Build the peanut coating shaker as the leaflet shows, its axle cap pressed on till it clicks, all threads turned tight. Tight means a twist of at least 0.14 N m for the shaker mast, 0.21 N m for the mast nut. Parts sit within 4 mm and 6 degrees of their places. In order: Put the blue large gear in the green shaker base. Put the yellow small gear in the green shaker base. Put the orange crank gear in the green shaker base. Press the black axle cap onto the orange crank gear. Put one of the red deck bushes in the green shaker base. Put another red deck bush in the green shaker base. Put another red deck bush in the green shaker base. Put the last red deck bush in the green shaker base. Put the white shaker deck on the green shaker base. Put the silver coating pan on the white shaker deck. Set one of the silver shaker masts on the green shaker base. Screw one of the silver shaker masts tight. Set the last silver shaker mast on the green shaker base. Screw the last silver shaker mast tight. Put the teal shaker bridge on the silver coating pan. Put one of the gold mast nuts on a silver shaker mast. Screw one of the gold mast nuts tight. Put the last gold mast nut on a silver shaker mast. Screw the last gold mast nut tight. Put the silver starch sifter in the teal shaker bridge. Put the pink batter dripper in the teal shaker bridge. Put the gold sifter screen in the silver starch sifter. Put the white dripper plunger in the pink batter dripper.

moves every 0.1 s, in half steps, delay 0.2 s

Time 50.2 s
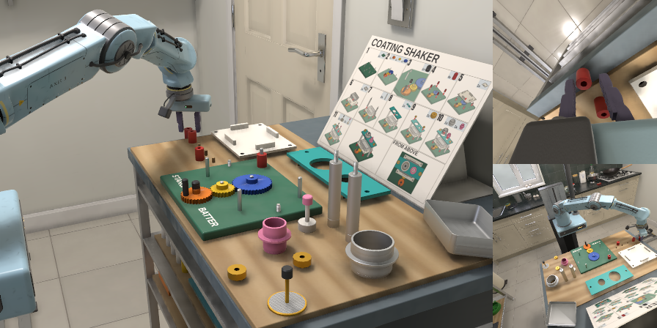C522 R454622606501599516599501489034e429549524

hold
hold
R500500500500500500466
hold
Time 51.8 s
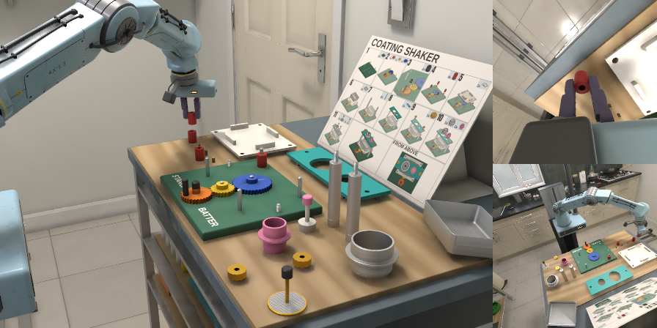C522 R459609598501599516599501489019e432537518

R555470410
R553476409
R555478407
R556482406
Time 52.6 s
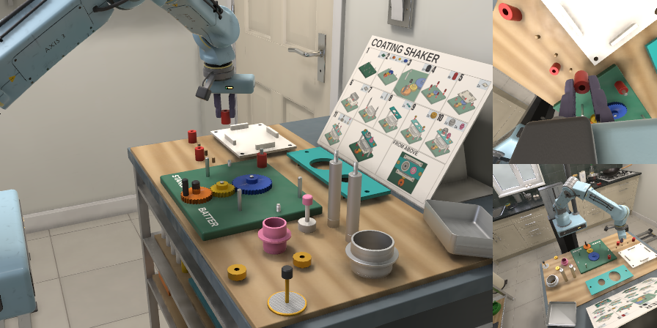C522 R483598559501599516599500489019e447514487

R556494406
R558498405
R556502406e523498432
R555502407
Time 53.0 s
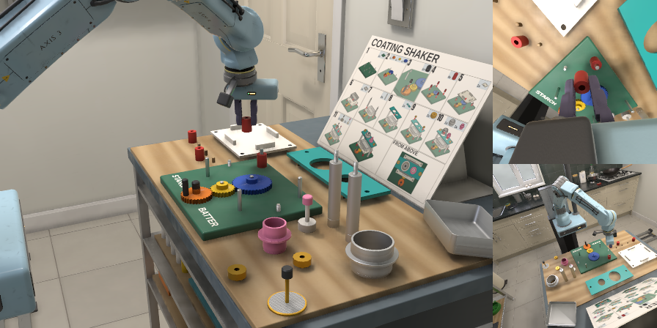C522 R495596538501599516599500489019e451510473

R556506403499500501500
R556508406
R553514412
R549520416
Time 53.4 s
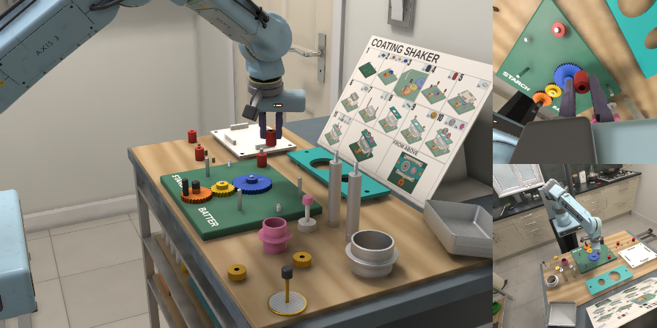C522 R507597518501599515599501489019e456510459

R543522424
R535522441
R520518466
R509510486
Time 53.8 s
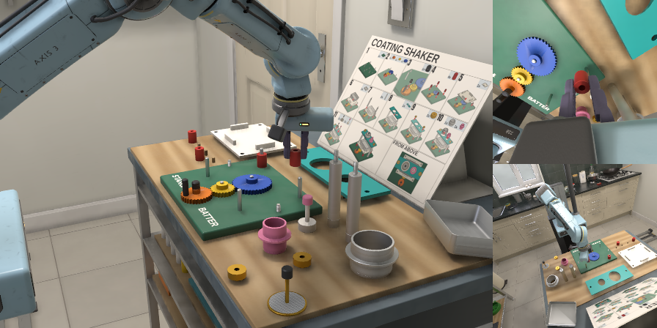C522 R517601501501599515599501489019e460513449

hold
hold
R497498503501500499500
R494498503500500497500
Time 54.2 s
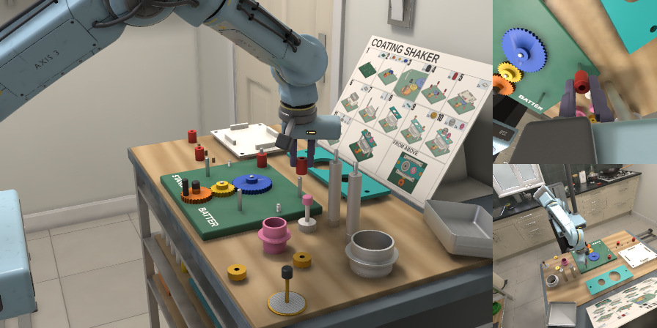C522 R519603498501599515599501489019e462515446

R496502501
R499508501
R500514500
R500518500
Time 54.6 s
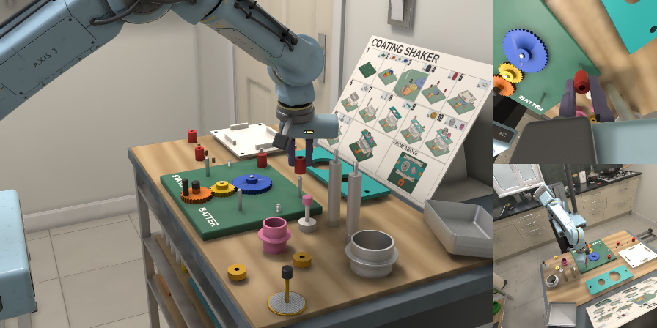C522 R518603498502599515599499489019e461514446

R500522500
R500526500
R500528500
R500528500
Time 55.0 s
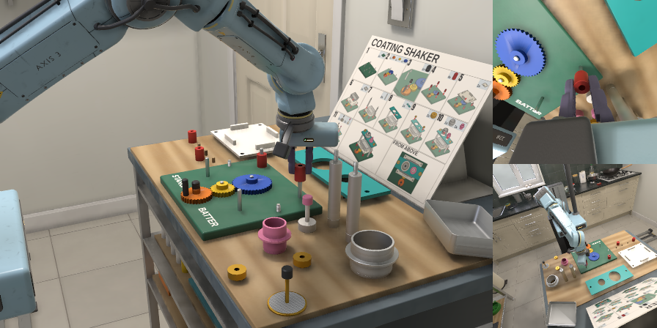C522 R519607498502599515599499489019e462516447

R500528500
R499526501
R499522501
R500514500
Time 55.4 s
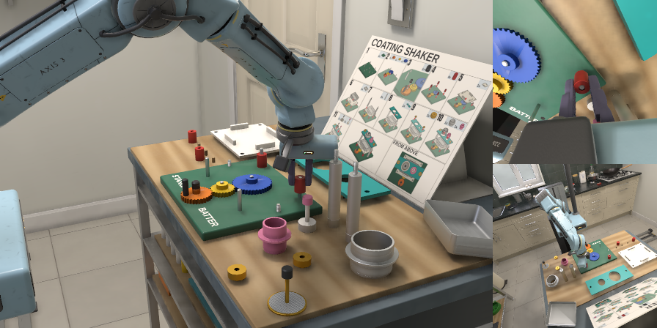C522 R519613498502599515599499489019e464519447

R500506500
R500502500
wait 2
R500502500500500500515
hold
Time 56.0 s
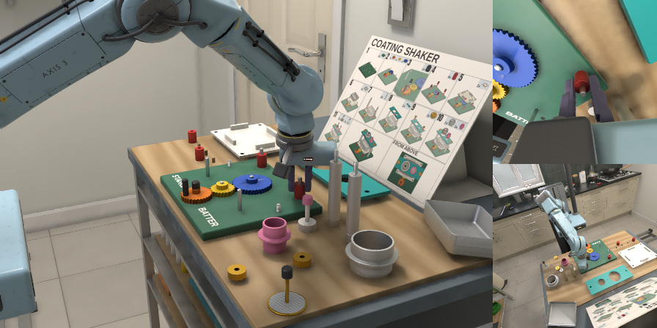C522 R518616498502599515599499489019e465521448

hold
hold
R500496500
R497492500
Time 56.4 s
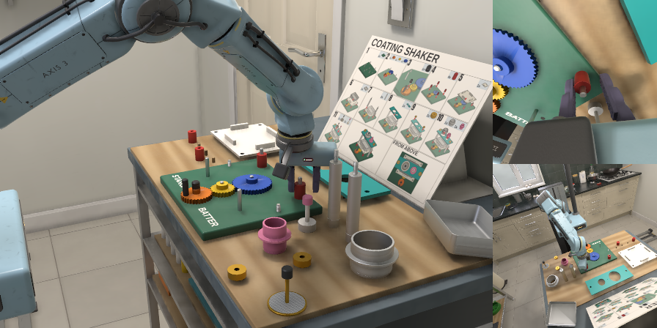C522 R518616498502599515599499489034e465521448

R496482501
R496466501
R490456513
R477454534499502501500
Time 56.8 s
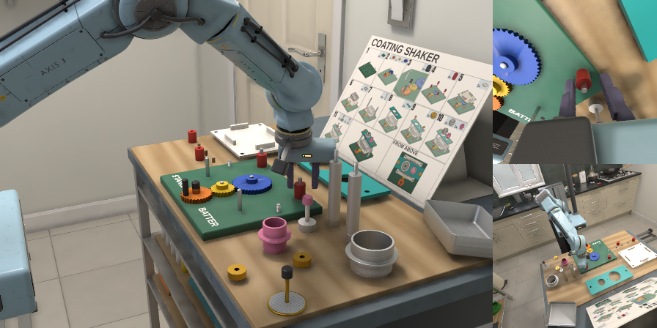C522 R518613498502599515599499489034e464520448

R465458559e478474532
R454468576497504500500e477476545
R447478583496504499500e475480555
R442484590494504500500
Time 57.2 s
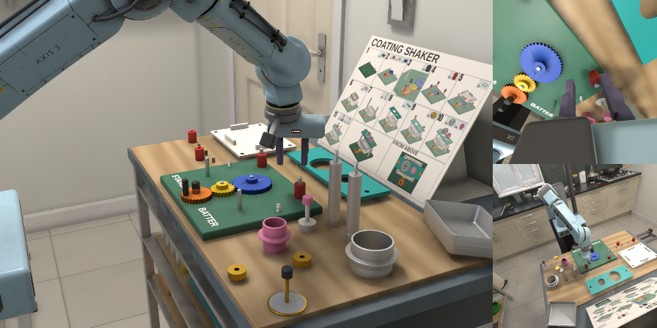C522 R512604507502599515599500488034e460514451

R442490590496506501500
R444494588496506501500
R442496590
R444500591497504500500
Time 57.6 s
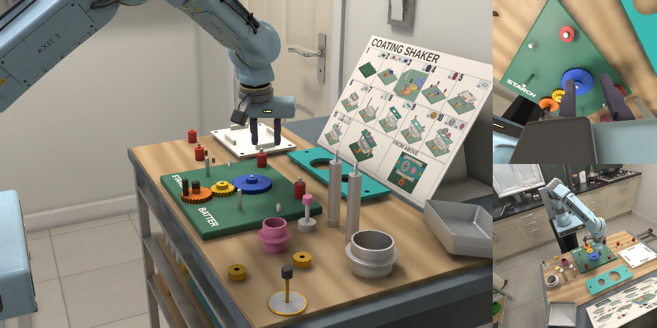C522 R500601526502599511599499484034e455510464

R442502590496506501500
R444504588496504501500
R442508590497504500500
R444510588497504500500
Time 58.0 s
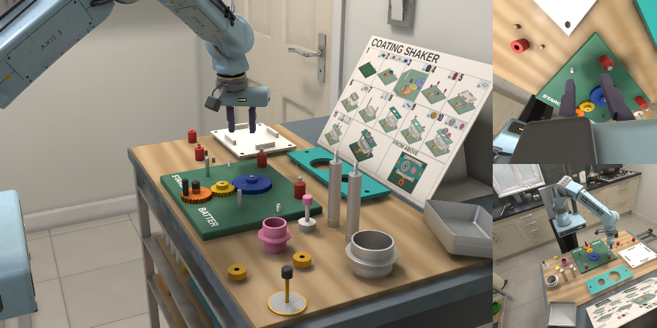C522 R487601545502600508598500481034e449511479

R442510590496504501500
R442514590496504501500
R442516590497506500500
R444520588497506500500
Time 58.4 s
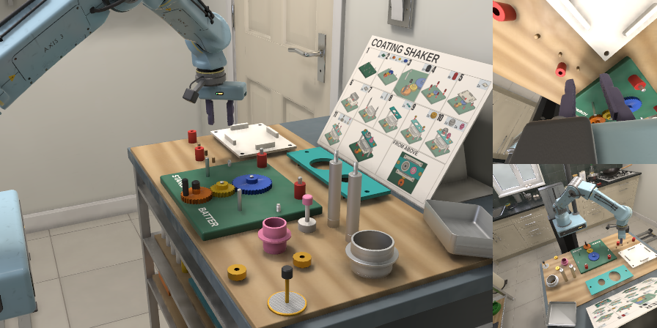C522 R475603564501600505597500478034e443516494

R445522584497504500500
R447526583496504501500
R457526567
R465528550497502500500
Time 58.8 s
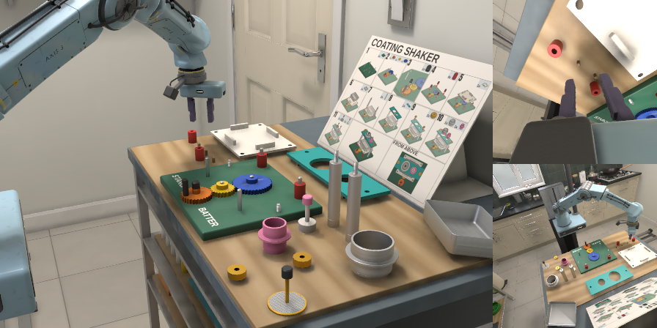C522 R463607583501600502597500474034e436526510

R480520531
R491508514
hold
R501500499
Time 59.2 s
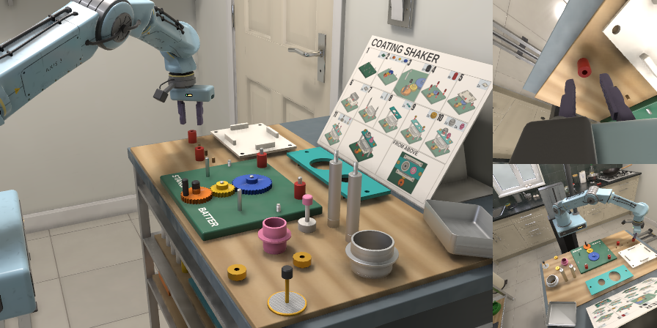C522 R457612593501600500596500473034e430537520

hold
hold
R504514499501500501500
R506526497
R504532499500502503500
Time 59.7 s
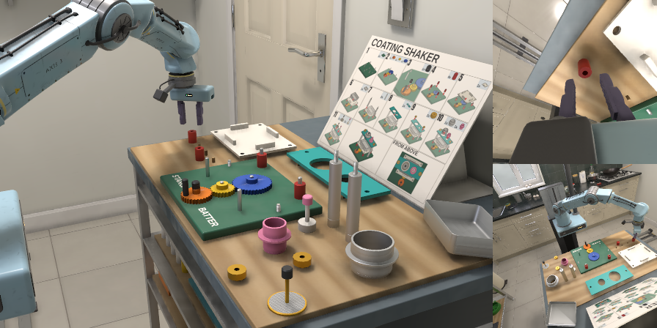C522 R457612593501600501596500473034e430537520

R500528500e511520500
R501524499500500500500
R504518499
R503508500
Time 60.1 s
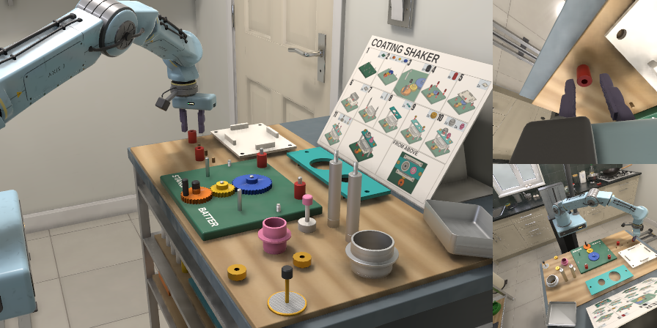C522 R457618593499600501596501472034e432541520

hold
hold
hold
R500500500500500500466
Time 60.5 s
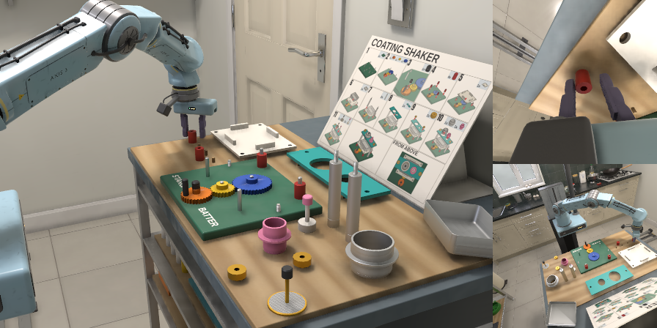C522 R458620592499600501596501472034e432542520

hold
hold
hold
hold
hold
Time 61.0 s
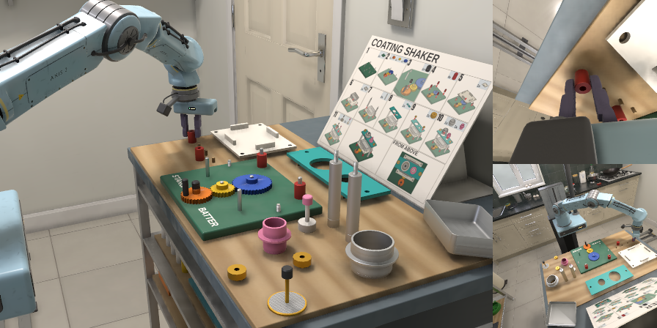C522 R458621592499600501596501472021e432542520

R500500500
hold
R500490500
R501470499
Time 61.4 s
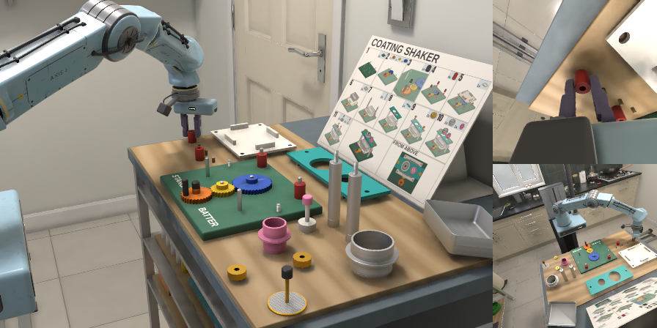C522 R458621592499600501596501472020e433542520

R504452484500506500500
R510446459500516500500
R518448435500524500500
R522454417499532501500
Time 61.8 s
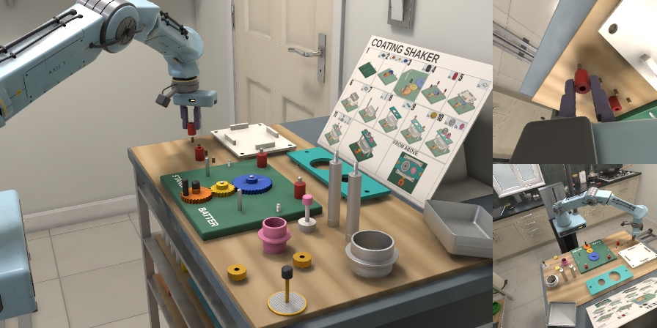C522 R459613590499600501595501469020e432538518

R524462404499538501500
R524470401500538500500
R525474400500538500500
R525478400499538501500
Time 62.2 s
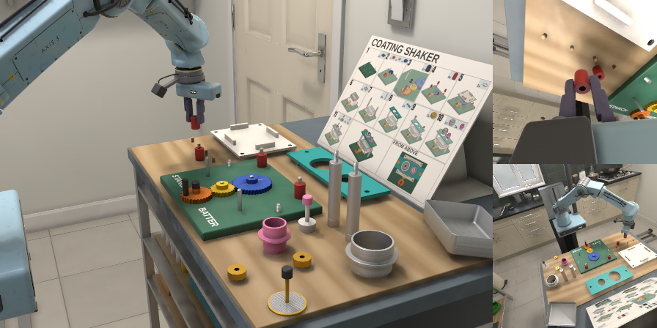C522 R463604572499600501584501446020e435520506

R525484403499536501500
R527490401499538501500
R525496400500538500500
R525502403500536500500e506468444
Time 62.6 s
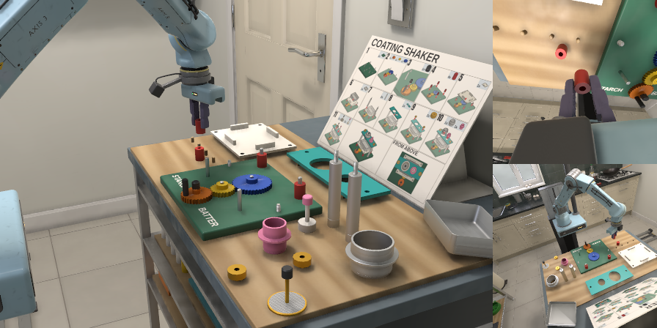C522 R469600550499600501566501425020e436507492

R522506417499532501500
R518512435499524501500
R509514461500514500500
R503508483
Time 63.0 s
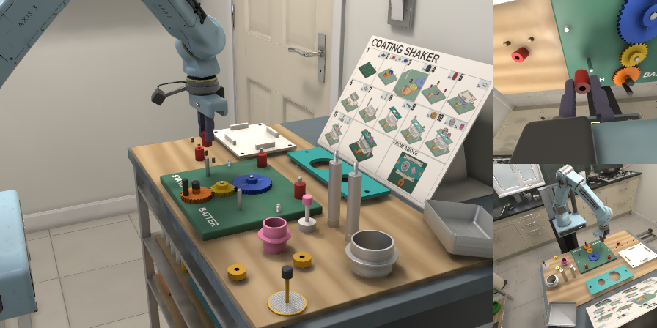C522 R474601531499600501545501411020e437500480

hold
hold
R500500500
hold
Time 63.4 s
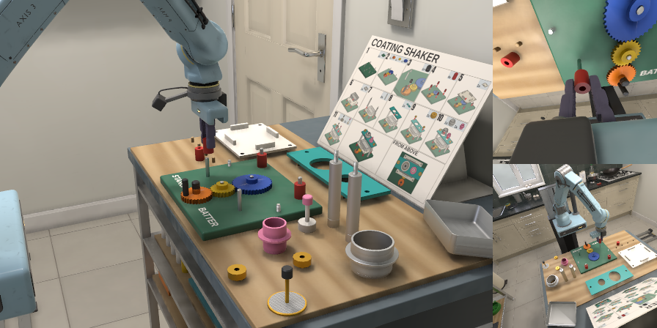C522 R474603527499600501541501409020e438499478

R496500501499502499500
R493502501
R494506503
R500512500
R500516500
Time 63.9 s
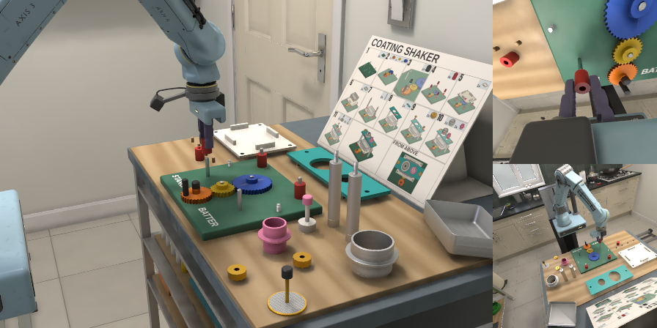C522 R473603528500600500540501408020e437499479

R500518500
R500522500
R500528500
R500528500
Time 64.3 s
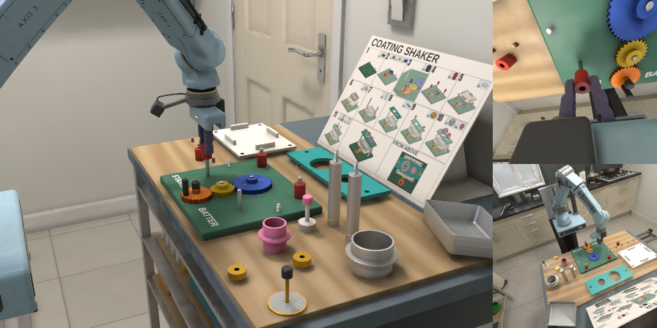C522 R473606528500600500540501408020e438500480

R500526500
R500528500
R500528500
R500522500
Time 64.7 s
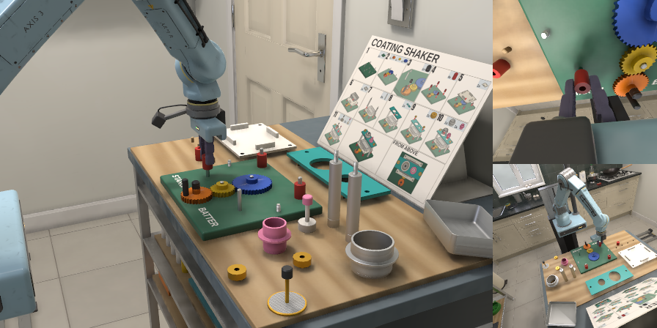C522 R473612528500600501540501408020e440503482

R500516500
hold
hold
R500502500500500500513
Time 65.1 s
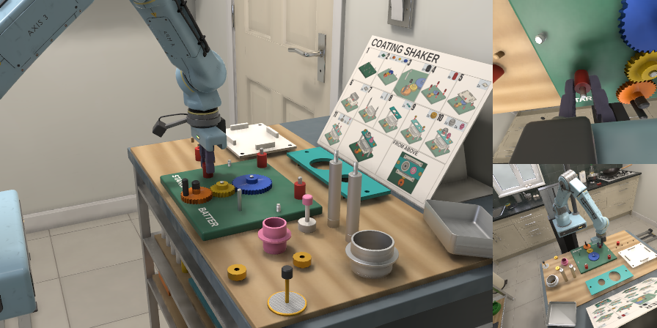C522 R473616528500600501540501408020e442506483

hold
hold
hold
R499498501
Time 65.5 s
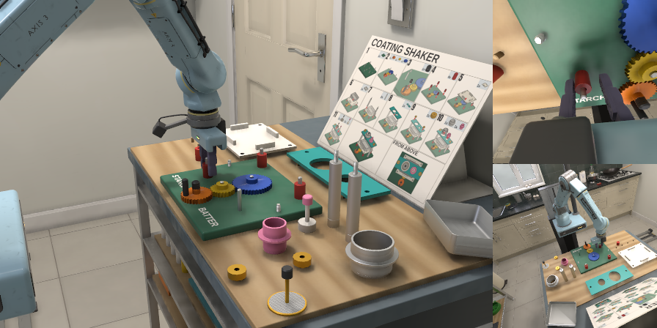C522 R473617528500600501540501408034e442506484

R497492503
R499482504
R500470503
R498462510
R494458523
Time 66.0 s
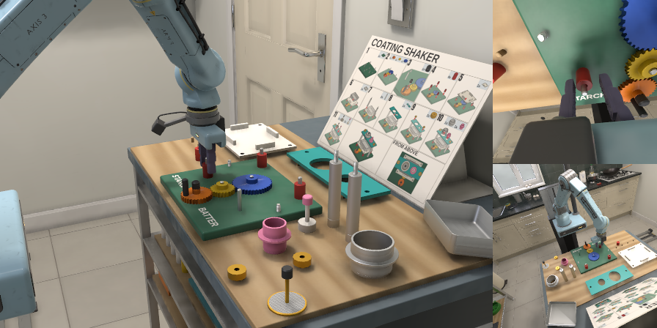C522 R473615528500600501540501408034e441505483

R491464545
R486478569
R483494586
R482508593
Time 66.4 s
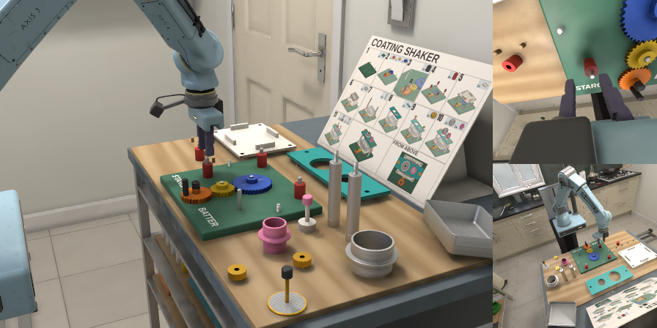C522 R472606533500600501540501408034e437502484

R481518592
R482526585
R486528566
R490530549
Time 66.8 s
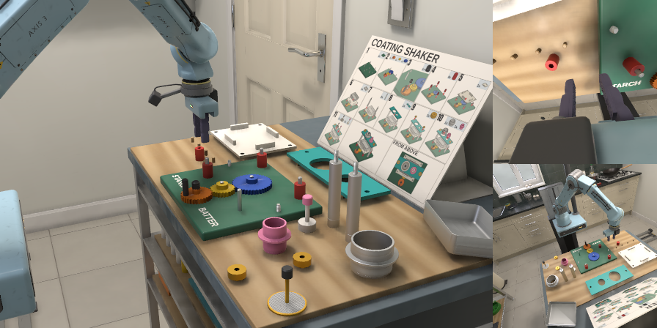C522 R468607552500600500540500408034e435509496

R494522528
R498510513
R500502503
hold
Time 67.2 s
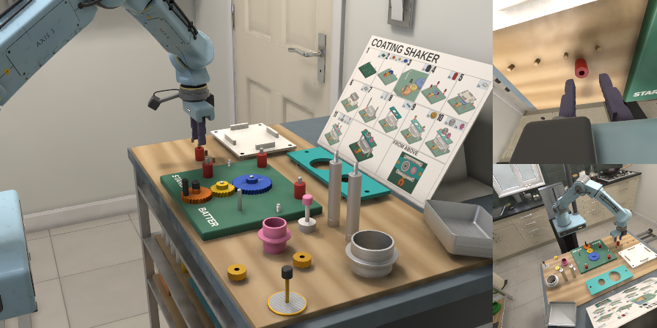C522 R466613564499600500540501408034e435517504

hold
R501522499500498500500
R500542497
R501540496
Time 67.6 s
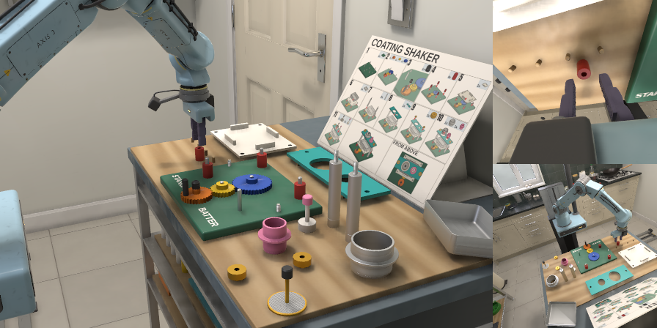C522 R466614564500600501540501408034e435517504

R501520496
R501510496
hold
R500500500
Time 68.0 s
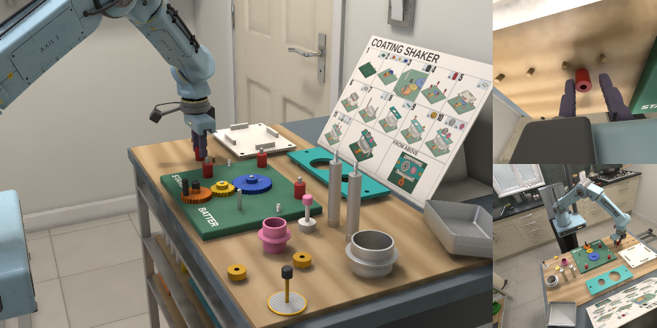C522 R466621563499600501541501409034e436521506

hold
R500500500500500500466
Re504500496
hold
R500500500
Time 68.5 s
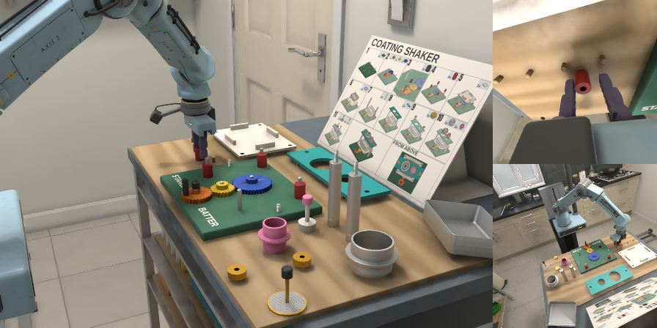C522 R466621563499600501541501409032e436521506

hold
hold
hold
R500486500
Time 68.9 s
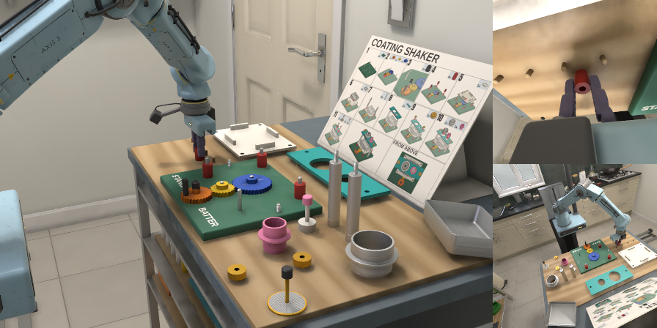C522 R466621563499600501541501409020e437521505

R501466499
R507450479
R515448455
R523448432
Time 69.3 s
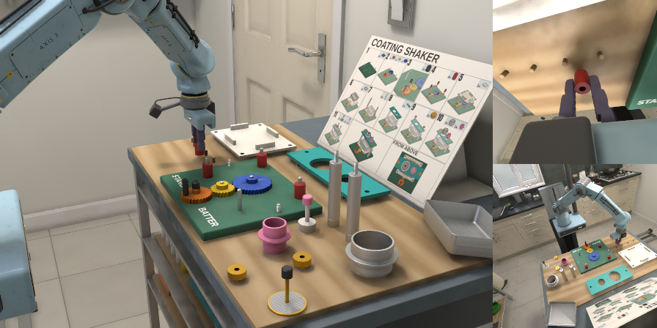C522 R466616563500600501541501409020e436519504

R528454414
R531460406
R532466401
R534472397
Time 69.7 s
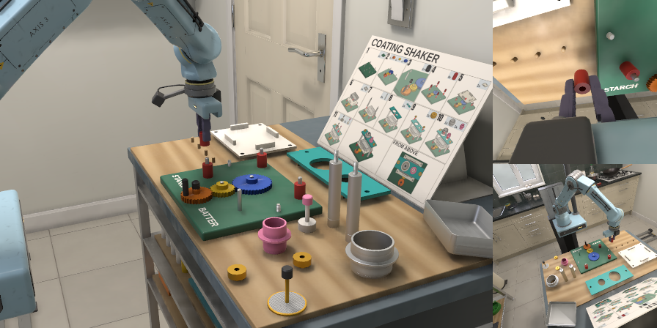C522 R472606547500600501541501409020e437508493

R532476396
R532480399e509470429
R532484399
R537490394
